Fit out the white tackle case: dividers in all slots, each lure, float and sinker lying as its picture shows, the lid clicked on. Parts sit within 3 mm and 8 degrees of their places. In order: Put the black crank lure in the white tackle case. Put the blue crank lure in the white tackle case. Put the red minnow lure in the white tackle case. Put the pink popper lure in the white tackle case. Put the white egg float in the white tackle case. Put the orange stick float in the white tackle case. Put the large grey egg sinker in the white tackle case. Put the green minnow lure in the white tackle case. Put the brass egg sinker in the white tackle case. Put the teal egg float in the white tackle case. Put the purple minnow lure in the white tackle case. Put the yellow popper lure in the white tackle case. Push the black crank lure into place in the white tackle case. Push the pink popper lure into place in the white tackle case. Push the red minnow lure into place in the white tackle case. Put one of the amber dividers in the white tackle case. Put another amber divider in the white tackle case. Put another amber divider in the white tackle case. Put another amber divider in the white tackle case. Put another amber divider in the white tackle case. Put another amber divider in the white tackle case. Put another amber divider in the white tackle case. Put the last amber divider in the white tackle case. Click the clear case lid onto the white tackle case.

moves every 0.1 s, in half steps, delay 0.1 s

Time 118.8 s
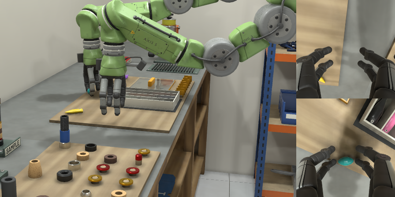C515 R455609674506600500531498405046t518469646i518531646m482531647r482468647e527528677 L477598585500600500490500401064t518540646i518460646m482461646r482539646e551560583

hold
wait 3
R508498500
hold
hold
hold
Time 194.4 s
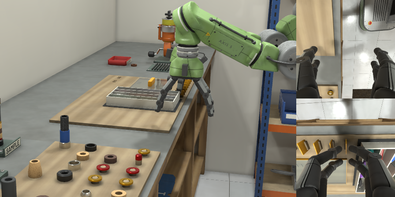C515 R526606672485599503481500402014t518485646i518515647m482515647r482485647e609565676 L528598584500600500598500480126t518574647i518426647m482426646r482574647e601560581

hold
hold
Rt500504500i500495500m500495500r500505500
hold
Rt500504500i500495500m500494500r500505500
Rt500504500i500495500m500494500r500505500
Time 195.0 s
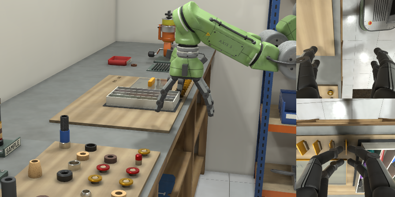C515 R526606672485599503481500402005t518489646i518510647m482510647r482490647e610565676 L528598584500600500598500480126t518574647i518426647m482426646r482574647e601560581

Rt500504500i500495500m500494500r500505500
Rt500504501i500495500r500505500
R502492500t500504500i500500499
R502480500t500502499i500495498m500495498r500505498
R502464500t500504497i500489495m500490495r500509495
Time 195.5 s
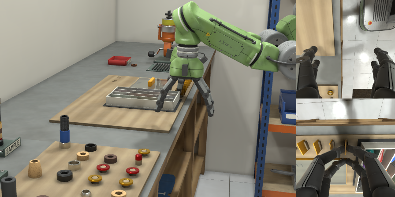C515 R526604672484599503481500402000t518493647i518509647m482507648r482493647e609564676 L528598584500600500598500480126t518574647i518426647m482426646r482574647e601560581

R500450498502496500500
R498456491508482500500t500506497m500489495r500510496
R496476483517460497500
R493492476523442499500
R490498471526432502500
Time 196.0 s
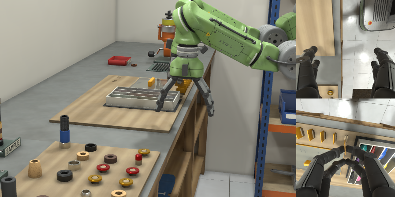C515 R524596669483598509508511401000t518492646i518506647m482505647r482494647e607560674 L528598584500600500598500480126t518574647i518426647m482426646r482574647e601560581

R490502469527428506500
R492502470527428510500
R494500472526428514500
R494500472523428517500
R494502472520428521500
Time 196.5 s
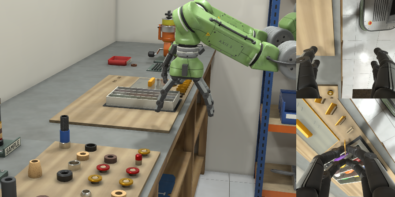C515 R521596661464592516565537434000t518493646i518506647m482506647r482494647e614562673 L528598584500600500598500480126t518574647i518426647m482426646r482574647e601560581

R493502474515430524500
R494500478511438523500
R496500483508446520500
R497506487505460515500
R500512492502476511500
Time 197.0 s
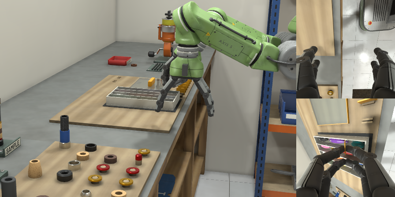C515 R519597655443582500580556480000t518493646i518506647m482506647r482494647e625567676 L528598584500600500598500480126t518574647i518426647m482426646r482574647e601560581

R501512496501488506500
R500506500499494504500
hold
hold
hold
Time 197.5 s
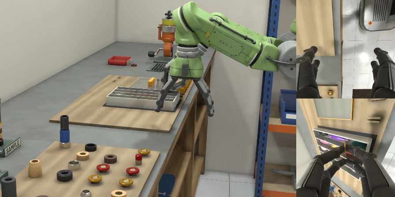C515 R518598654440580496580559485000t518493646i518506647m482506647r482494647e628568677 L528598584500600500598500480126t518574647i518426647m482426646r482574647e601560581

hold
R499486494499500496500
R491476484498500491500i500492497m500490496r500509496
R472482459498500481500
R454492437496500471500i500493497r500508496
R440496416492500461500m500491496
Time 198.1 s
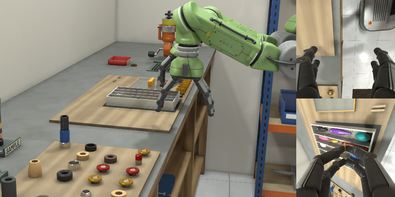C515 R513596646452588494587547484000t518493646i518507647m482506647r482494647e613564672 L528598584500600500598500480126t518574647i518426647m482426646r482574647e601560581

R435496404491502457500
R437494405491500457500
R441494412490500459500e364410446
R449502424491500465500e381410452
R459514436492500472500e402418461
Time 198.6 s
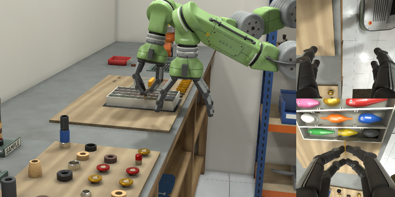C515 R497596621489599488598509481000t518493646i518507647m482505647r482494647e576543656 L528598584500600500598500480126t518574647i518426647m482426646r482574647e601560581

R474530460494500482500
R491540486
R502538500498500500500
R503526503
R502514502
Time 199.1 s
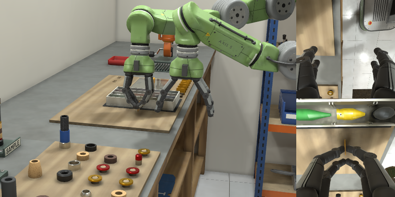C515 R494604615498599486598499481000t518493646i518507647m482505647r482494647e567537653 L528598584500600500598500480126t518574647i518426647m482426646r482574647e601560581

R502512502
R502508502
hold
hold
Rt500505498i500493498r500508497
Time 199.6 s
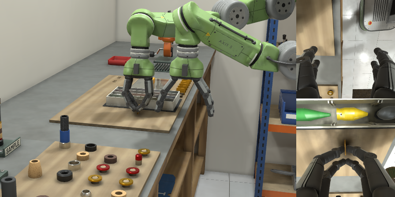C515 R494606615497599486598500481000t518493646i518507647m482505647r482494647e567538653 L528598584500600500598500480126t518574647i518426647m482426646r482574647e601560581

Rt500502499i500497499m500496498r500504498
Rt500499500i500500499m500501500r500499500
Ri500501500
Rt500499500i500502500m500501500r500499500
Rt500498500i500502500m500502500r500498500
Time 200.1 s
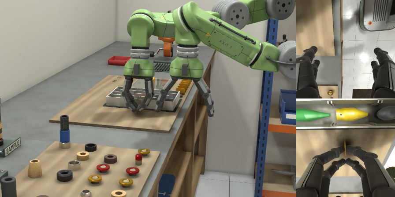C515 R494607615498599486598500481001t518491646i518509647m482507647r482492647e567538653 L528598584500600500598500480126t518574647i518426647m482426646r482574647e601560581

Rt500497500i500503500m500503500r500497500
Ri500503500m500504500r500496500
Rt500499500m500504500
Rm500502499
hold
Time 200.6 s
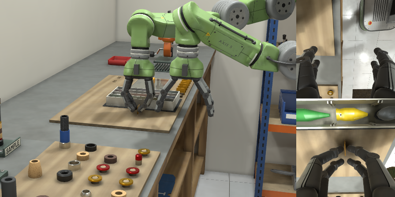C515 R494607615497599486598500481007t518489646i518512647m482512646r482488647e567538653 L528598584500600500598500480126t518574647i518426647m482426646r482574647e601560581

hold
hold
hold
R502500502498500502500
R503500503
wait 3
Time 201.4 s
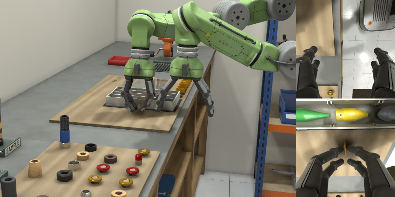C515 R494607615497599485598500481007t518489646i518512647m482512646r482488647e568539653 L528598584500600500598500480126t518574647i518426647m482426646r482574647e601560581

hold
R502496502
R500492500
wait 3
Rt501502500i500497499m500498500r500504499
Rt501504500i500494499m500495500r500506499
Rt500504500i500495500r500506500
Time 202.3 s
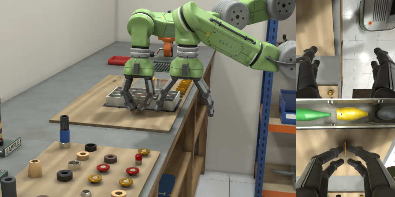C515 R494606615497599485598500481003t519490646i518509646m482510646r482491646e568538653 L528598584500600500598500480126t518574647i518426647m482426646r482574647e601560581

Rt500504500i500496500m500495500r500505500
Rt500501499i500499499m500499499r500501499
Rt500504498i500494497m500494497r500506497
R502496502t500505497i500492496m500492496r500507496
R502480502t500505498r500507497
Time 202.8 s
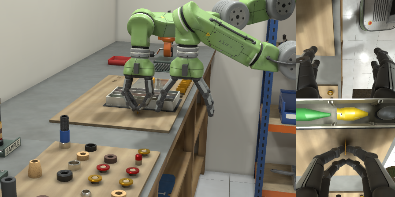C515 R494606615497599485598500481000t519492646i518507646m482507646r482494646e568538653 L528598584500600500598500480126t518574647i518426647m482426646r482574647e601560581

R503464503
R514456513501500506500
R522456529503500513500
R538474553506500522500e575562532
R552496573508502530500e603586545
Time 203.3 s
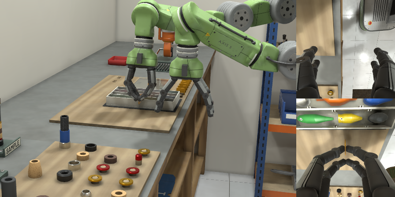C515 R497596621487598487598510481000t519493646i518507646m482506646r482494646e577544657 L528598584500600500598500480126t518574647i518426647m482426646r482574647e601560581

R564508585509502537500
R566506592510500541500
R568508594509500543500
R563508587510500539500
R554508573509502533500
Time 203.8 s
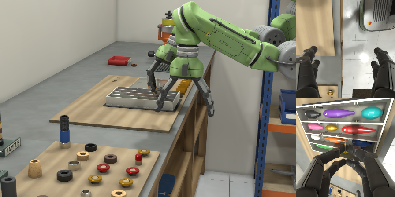C515 R512598643455589493588543482000t519493646i518507646m482506646r482494646e614564673 L528598584500600500598500480126t518574647i518426647m482426646r482574647e601560581

R540506554507502526500
R525504534504500517500
R511502517
hold
hold
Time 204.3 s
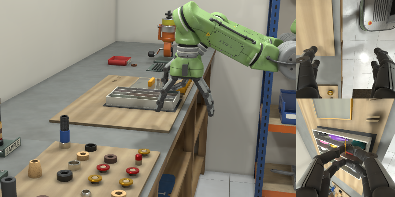C515 R518598654441580496580558483000t519493646i518507646m482506646r482494646e627567677 L528598584500600500598500480126t518574647i518426647m482426646r482574647e601560581

hold
R499484494498500498500
R493474484497500493500
R475482462497500483500m500494498r500506498
R456492437496500471500t500504499i500494498
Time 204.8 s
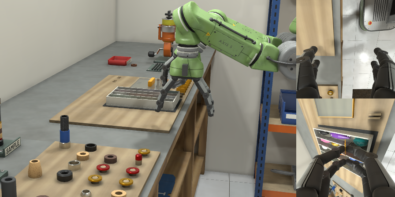C515 R517596651444583495582555483000t519493646i518507646m482506646r482494646e620565675 L528598584500600500598500480126t518574647i518426647m482426646r482574647e601560581

R440496416492500459500
R433496404491500455500r500505497
R437496405491498457500
R441494412490498461500
R451502424491500465500
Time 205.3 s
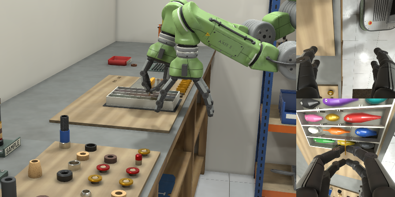C515 R501596627479597490596519481000t519493646i518507646m482506646r482494646e582548659 L528598584500600500598500480126t518574647i518426647m482426646r482574647e601560581

R459514436492500472500
R472528459494500482500
R489538483495500493500
R502540500
R503526505
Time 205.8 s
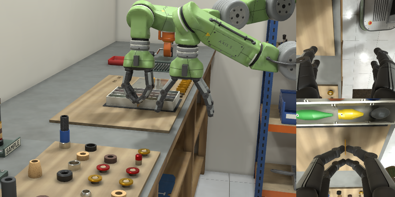C515 R494603615498599486598499480000t519493646i518507646m482506646r482494646e567538653 L528598584500600500598500480126t518574647i518426647m482426646r482574647e601560581

R503516503
R502510502e498496500
R502508502
R502502500
hold
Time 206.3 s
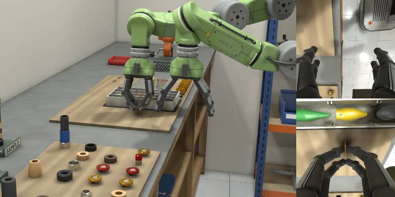C515 R494606615497599485598500480000t519493646i518507646m482506646r482494646e567538653 L528598584500600500598500480126t518574647i518426647m482426646r482574647e601560581

hold
hold
hold
hold
R503500503
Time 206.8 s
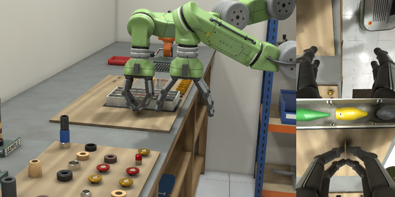C515 R494606615497599485598500480000t519493646i518507646m482506646r482494646e568538653 L528598584500600500598500480126t518574647i518426647m482426646r482574647e601560581

hold
hold
R502500502t500503498i499494497m500495498r500505498
Rt500501499i500497499m500498499r500503499
Rt500500501i500501500m500501500r500499500
Rt500499500
